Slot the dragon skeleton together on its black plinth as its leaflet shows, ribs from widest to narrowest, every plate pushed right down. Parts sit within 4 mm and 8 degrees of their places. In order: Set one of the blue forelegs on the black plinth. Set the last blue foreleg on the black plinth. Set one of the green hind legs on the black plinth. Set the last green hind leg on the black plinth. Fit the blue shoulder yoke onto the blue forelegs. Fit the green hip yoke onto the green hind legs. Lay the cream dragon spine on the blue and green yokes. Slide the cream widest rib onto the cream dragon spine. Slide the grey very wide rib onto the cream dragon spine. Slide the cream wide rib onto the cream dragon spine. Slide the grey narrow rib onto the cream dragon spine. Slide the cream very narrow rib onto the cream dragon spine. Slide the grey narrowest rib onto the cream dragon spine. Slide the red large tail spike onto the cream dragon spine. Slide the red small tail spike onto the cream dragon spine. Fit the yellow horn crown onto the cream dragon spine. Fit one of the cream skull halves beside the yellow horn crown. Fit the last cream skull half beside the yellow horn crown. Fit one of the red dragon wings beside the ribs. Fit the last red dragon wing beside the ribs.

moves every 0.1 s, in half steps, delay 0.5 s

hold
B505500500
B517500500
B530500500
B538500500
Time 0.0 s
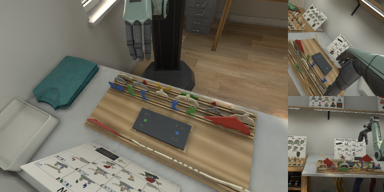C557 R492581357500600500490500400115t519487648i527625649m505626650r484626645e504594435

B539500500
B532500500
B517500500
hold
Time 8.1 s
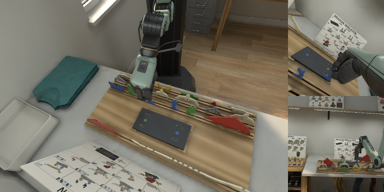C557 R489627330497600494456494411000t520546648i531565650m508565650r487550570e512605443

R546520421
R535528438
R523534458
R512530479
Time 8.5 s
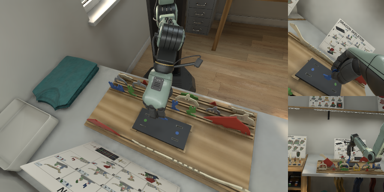C557 R501627310497600496455495411000t520546648i531565650m508565650r487551568e514599424

R502522494
R500512502
hold
hold
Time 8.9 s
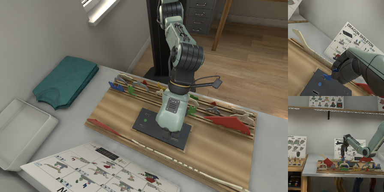C557 R510632294497600497455496411000t520546648i531565650m508565650r487551568e517592410

hold
R500502502500498500500
R500502502498496502500
R500502504496494504500
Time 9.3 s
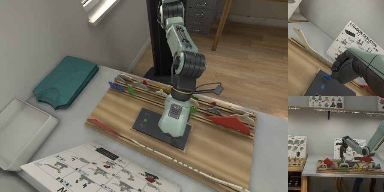C557 R511635292497600496455496411000t520546648i531565650m508565650r487551568e518591408

R502502504496494504500
R502504502498496504500
R502510500
R502512500
R500510500
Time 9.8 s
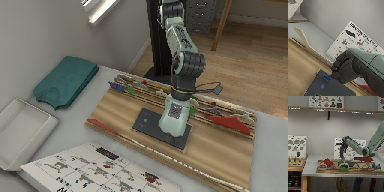C557 R511636292497600495457495410000t520546648i531565650m508565650r487551568e518592409

R500510500
R500510502
R500510502
R500510500
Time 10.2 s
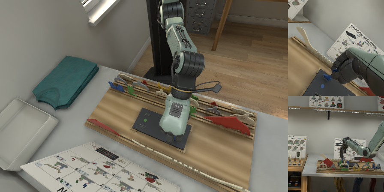C557 R511637293495600493460492409000t520546648i531565650m508565650r487551568e518593411

R500508500
hold
hold
hold
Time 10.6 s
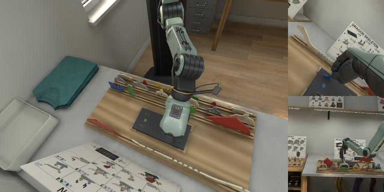C557 R512639293495600494460492409000t520546648i531565650m508565650r487551568e518593412

R500502500t500505499i499497499m500497499r500501500
R500500500t501500500i500500501m500499500r500500499
Rt500499500i500501500m500501500r500499500
Rr500499500
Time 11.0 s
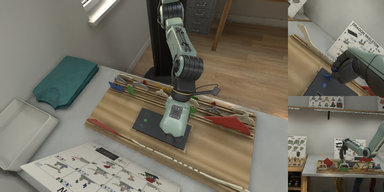C557 R511640293495600493460492409000t520546648i531565650m508565650r487551568e518593412

Rt500500499i500501499m500502499
Rt500499500i500502500m500502500
Rt500495500i500506500m500506500r500500501
Rt500494500i500506500m500507500r500499506
Rt500496500r500498509
R500492500r500499509
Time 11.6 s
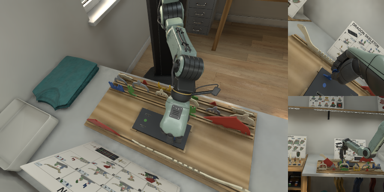C557 R512640293495600494460492409003t520544648i531567650m508566650r487550567e518593412

R500482500r500500506
R500470500
R500458502r500500502
R502450520
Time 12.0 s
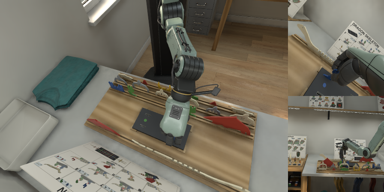C557 R512640293495600494460492409014t520539648i531572650m508572650r487549571e518593412

R504450550500500498500
R506462579500502498500
R509476597502504498500
R510492603502504498500
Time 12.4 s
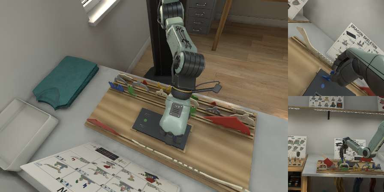C557 R511636293495600493460492409016t520538648i531573650m508574650r487549579e518593411

R509506599502502498500
R508520585502502498500
R507530563502502498500
R503532538
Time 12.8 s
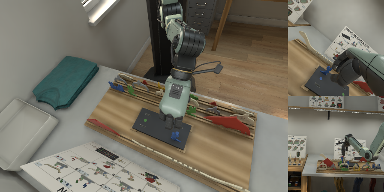C557 R513626306496600493459491409016t520538648i531573650m508574650r487549579e518597419

R501526516
R500516504
hold
R500502500
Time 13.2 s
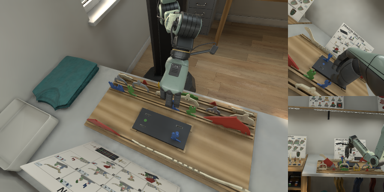C557 R515628326497600493457492410016t520538648i531573650m508574650r487549579e518604437

hold
hold
hold
R500506498
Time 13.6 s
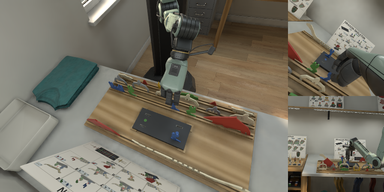C557 R515632329497600493457493410016t520538648i531573650m508574650r487549579e517605443

R500514498
R500522500
R500526502
R500528500
R500526500i500499500m500499500
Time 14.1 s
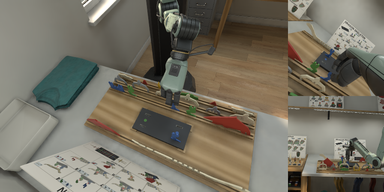C557 R515633329497600493457493410016t520538648i531573650m508574650r487549579e517605443

R500516500t500503500i500496500m500496500
R500510502
Rt500503500i500495500m500495500
Rt500503500i500495500m500495500
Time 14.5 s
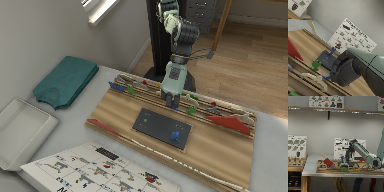C557 R515638329497600494457493410016t520538648i531573650m508574650r487549579e517605444

Rt500503500i500495500m500495500
Rt500503500i500495500m500495500
Rt500503500i500496500m500495500
Rt500502499i499499499m500499499
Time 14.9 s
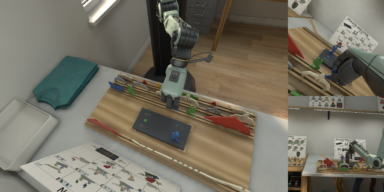C557 R515641329497600494457493410010t520541648i531570650m508571650r487549579e517605445

Rt500507497i499498498m500499498r500500497
Rt501512496i498496498m500497497r500500496
Ri499495498
R500492500m500495498r500500497
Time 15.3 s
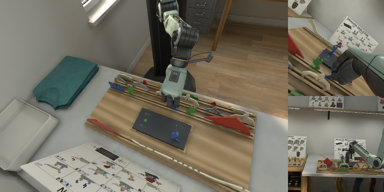C557 R515641329497600493457493410003t520543649i531565650m508565650r487549579e517606445

R500480500i499494498r500500497
R500466496r500500497
R501458488502502498500r500501497
R503456462r500501497
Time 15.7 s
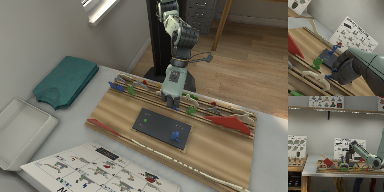C557 R515641329497600494457493410001t520545648i530565650m508565649r487549576e517606445

R507464436502500500500
R508482420504498498500r500501497
R510498419504500498500
R507512434502500498500
